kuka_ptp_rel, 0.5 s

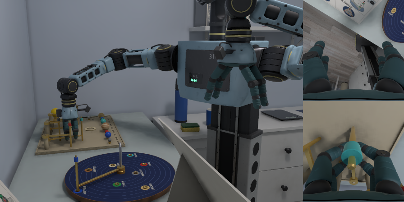R joints 70 86 -88 94 87 -72 -60, 407 -494 38, 0 0 -100, 37 93 0, 7, tips 19 -12 131, 19 11 131, -19 11 131, -19 -12 131. L joints 113 69 -85 120 -69 108 -35, 371 262 307, 0 0 -100, 0 -100 0, 112, tips 19 66 131, 19 -66 131, -19 -66 131, -19 66 131. Torso joints 722. Base. Camera 1007 615 448, -69 -70 -21, -71 70 0

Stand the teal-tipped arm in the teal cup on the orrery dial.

R: GRIP(0.0)
R: SET_thumb({thumb_x 0.0, thumb_y 29.6, thumb_z -19.2})
R: SET_index({index_x 0.0, index_y -41.7, index_z -34.9})
R: SET_middle({middle_x 0.0, middle_y -41.5, middle_z -34.9})
R: SET_ring({ring_x 0.0, ring_y 41.0, ring_z -32.7})
